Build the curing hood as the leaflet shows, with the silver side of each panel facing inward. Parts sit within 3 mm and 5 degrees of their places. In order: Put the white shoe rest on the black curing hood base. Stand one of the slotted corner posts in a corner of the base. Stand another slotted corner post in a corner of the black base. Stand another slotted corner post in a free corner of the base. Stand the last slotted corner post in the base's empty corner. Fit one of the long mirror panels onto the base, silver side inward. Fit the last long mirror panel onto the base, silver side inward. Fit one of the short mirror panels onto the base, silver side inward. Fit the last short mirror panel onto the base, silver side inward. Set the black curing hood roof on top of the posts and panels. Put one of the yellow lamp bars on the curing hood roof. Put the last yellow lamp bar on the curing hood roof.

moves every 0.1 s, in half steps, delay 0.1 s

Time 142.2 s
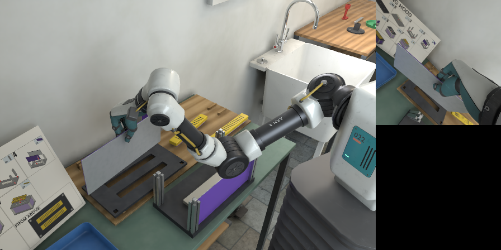C536 R468646431495600503410494544000t515539624i520554625m504552624r487549622l472550609e541660432

R548496403500492500500
R545496408498494499500
R541496415498496499500
R534496432500496500500
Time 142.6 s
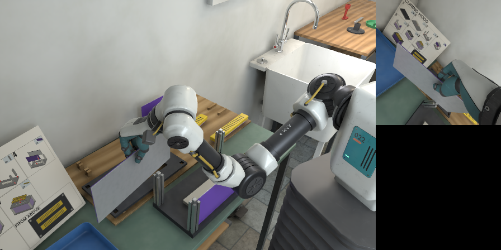C536 R477646411495600503408494540000t515539624i520554625m504552624r487549622l472550609e549660414

R525496454t500513495r501497499
R515496474500498500500
hold
hold
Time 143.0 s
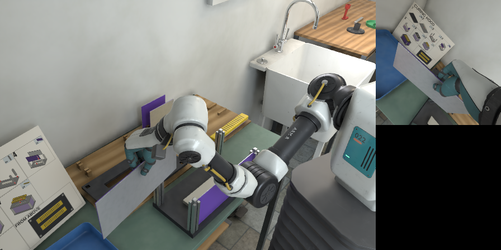C536 R481646402495600503408494538000t515539624i520554625m504552624r487548622l472550609e555659406

R503496499
hold
hold
B499500500
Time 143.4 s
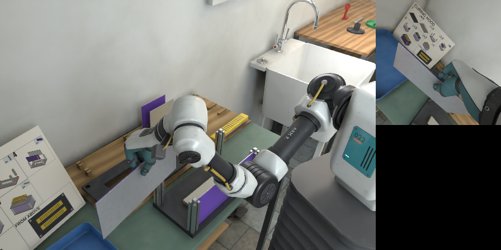C536 R481646402495600503408494538000t515539624i520554625m504552624r488548622l472550609e555659405

B494498497
R504496500 B484493492
B473488486
B462485481
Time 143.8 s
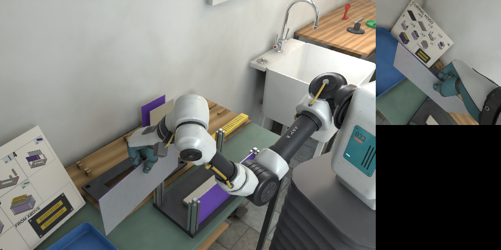C536 R483647406495600504408494539000t515539624i520554625m504552624r487548622l472550609e557659409

B454482477
B450480475
B449480475
B450480475
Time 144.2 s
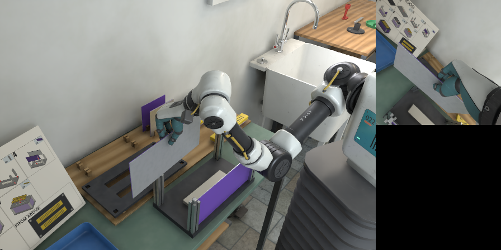C536 R499646436495600503411494546000t515539624i520554625m504552624r488548622l472550609e570660429

B454482477
B460484480
Rt499513496i500489496r500498499 B469488484
B479491489
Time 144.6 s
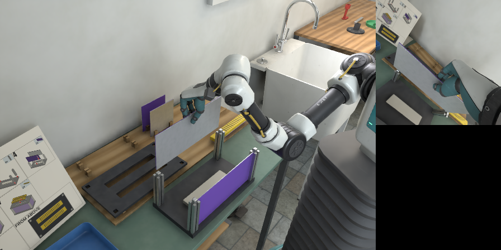C536 R514646460495600503414494551000t515539624i520554625m504552624r488548622l472550609e586659450

B491496495
hold
Ri499491496m501500500
hold
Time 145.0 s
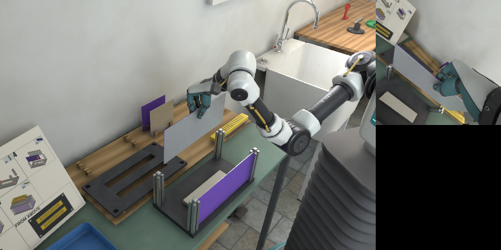C536 R517646464495600504415494553000t515538625i521553626m504552624r487549622l472550609e590659456

hold
hold
hold
hold
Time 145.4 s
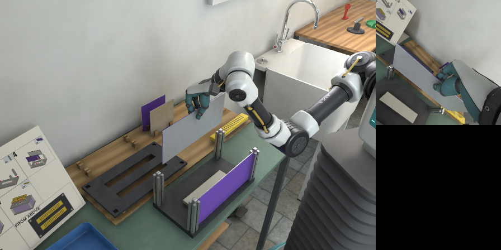C536 R517646464495600504415494553000t515539625i521554625m505553624r487549622l472550609e590659456

hold
hold
hold
R501498498
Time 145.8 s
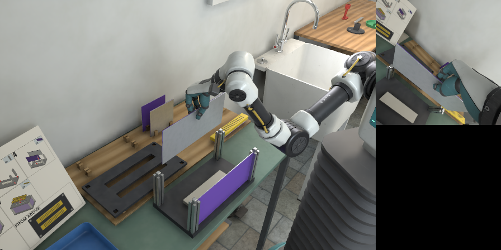C536 R516646464496600504415494553000t515539625i521554625m505553624r487549622l472550609e590659456

R498502499498502499500
R496508500497504498500
R494514499
R497516498498502499500
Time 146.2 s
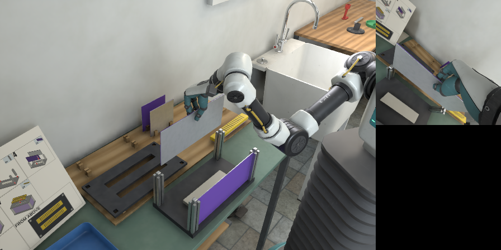C536 R515648464497600502416496554000t515539625i521554625m505553624r487549622l472550609e590659456

R499514497
R502508497
R504502498
R504498498
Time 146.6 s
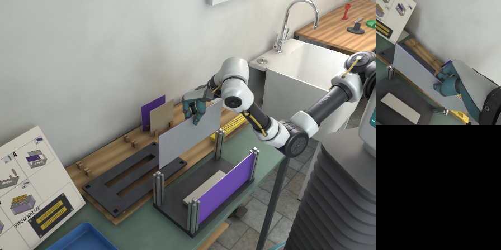C536 R515652464497600502416497555000t515539625i521554625m505553624r487549622l472550609e590661457

hold
Rt500513495r501497498
hold
hold
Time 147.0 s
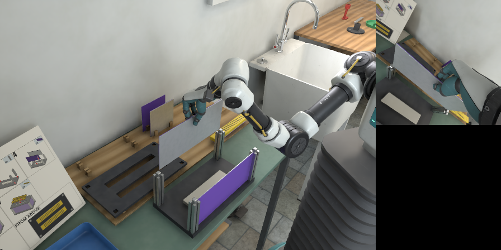C536 R515652464497600502416497555000t515539624i521554625m505553624r487549622l472550609e591662457

R504496500
R504498500499500497500
R504502500
R503506499
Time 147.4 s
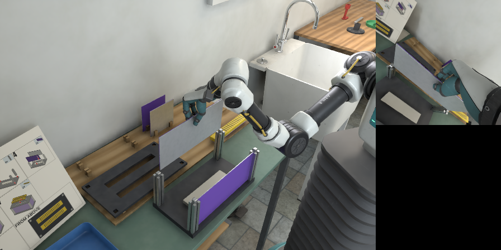C536 R515652464498600501416498555000t515539624i521554625m505553624r487549622l472550609e591662457

R503512499
R503516499
R503520499
R505520499
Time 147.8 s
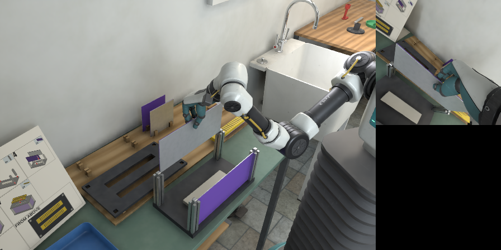C536 R515656464498600501416498555000t515539624i521554625m505553624r487549622l472550609e592664458

R504514498
R504508498
hold
R503498499
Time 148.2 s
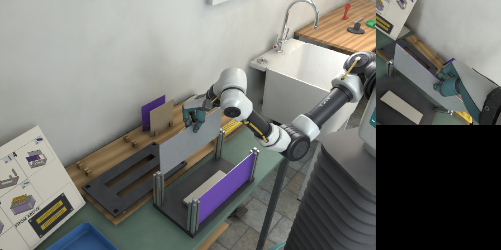C536 R515660464498600501416498555000t515539624i521554625m505553624r487549622l472550609e593666458

hold
hold
R504502498
R504512498499500502500
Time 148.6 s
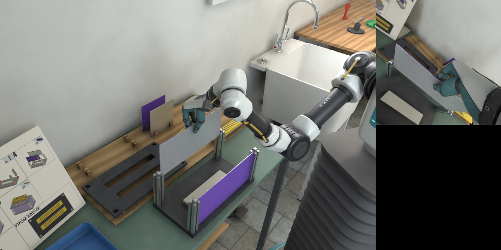C536 R515660464498600501416498555000t515539624i521554625m505553624r487549622l472550609e593666458

R503530499
R503546499499500502500
R503562499499500502500
R504570498
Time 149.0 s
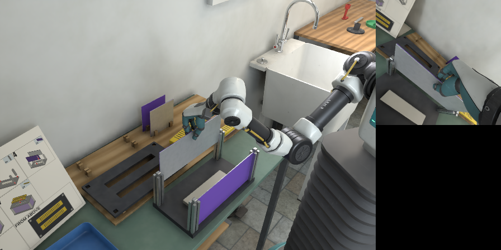C536 R515669464497600500416498555000t515539624i521554625m505553624r487549622l472550609e597670459

R503572499
R503568499
R503554499
R504538498
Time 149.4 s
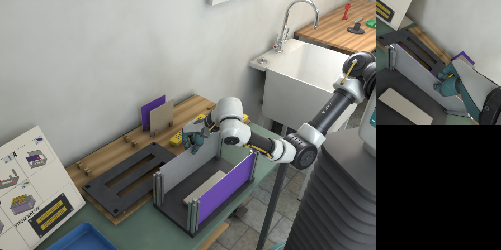C536 R515683464497600500416497555000t515539624i521554625m505553624r487549622l472550609e603678462

R504520498
R503508499
R503500499
hold
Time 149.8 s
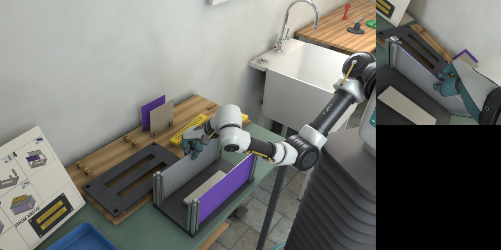C536 R515689464497600500416497555000t515539624i521554625m505553624r487549622l472550609e606681463

hold
Rt501507498i500495498r500498499
R501498498t500499500i500499500r500500501
Rt500498500i500502500m500502500r500502500l500502500
Rt500496500i500504500m500505500r500505500l500505500
Rt500491499i500512500m500510500r500515499l500515500
Ri500510500m500509501r500514500l499512500
Rt500495500i500506500m500507501l500508500
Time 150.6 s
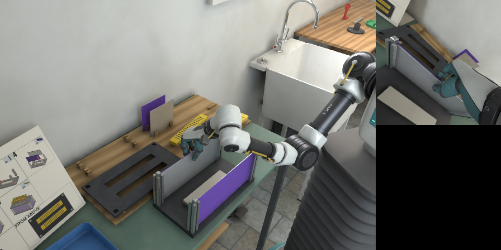C536 R515690464497600500416497555009t515534624i521558625m505557624r487554622l472555609e606681463

Rl500506500
hold
hold
R504490498
